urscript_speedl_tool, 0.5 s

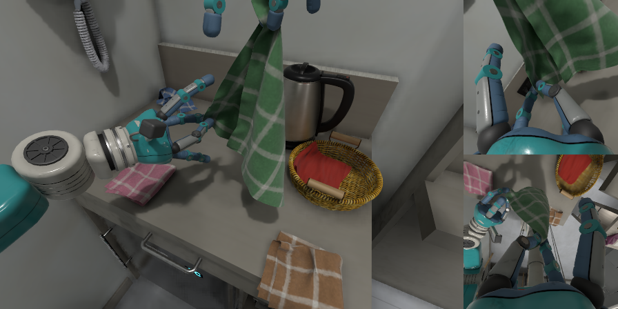R 40 41 270, 6 100 -4, 64 -7 -77, 0, tips 0 -4 124, 76 0 122, 0 4 127, -75 0 122. L -42 209 318, 82 7 56, 56 5 -83, 0, tips 0 -1 123, 76 0 122, 0 -10 126, -83 0 119. Base. Head 13 41. Camera 533, 0 66 75, 100 0 0

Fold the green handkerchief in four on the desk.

speedl(in_tool([-0.012, 0.019, 0.008, 0.24, -0.26, 0.33]), a=5) # right
rq_move(255) # right
set_thumb([0.000, 0.000, 0.000]) # right
set_index([0.000, 0.000, 0.000]) # right
set_middle([0.000, 0.000, 0.000]) # right
set_ring([0.000, 0.000, 0.000]) # right
speedl(in_tool([0.023, -0.021, -0.039, -0.21, -0.34, 0.25]), a=5) # left
rq_move(255) # left
set_thumb([0.000, 0.000, 0.000]) # left
set_index([0.000, 0.000, 0.000]) # left
set_middle([0.000, 0.000, 0.000]) # left
set_ring([0.000, 0.000, 0.000]) # left
set_base([0.000, 0.000, 0.000])
set_head([0.00, 0.00])
